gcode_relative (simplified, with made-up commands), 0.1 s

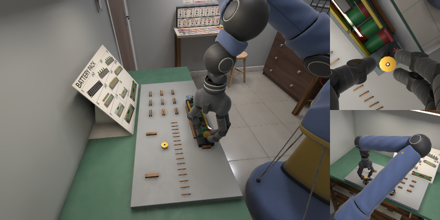R 616 -337 910, 0 -1 -100, -38 93 -1, 26, tips 0 -25 177, 15 23 178, -15 24 178. Base. Camera 930 -92 1332, -40 -66 -64, -83 55 -5

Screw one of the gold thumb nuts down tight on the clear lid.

G91 G1 X0.2 Y0.8 Z0.4 A-0.1 B0.1 C9.9 S25.4
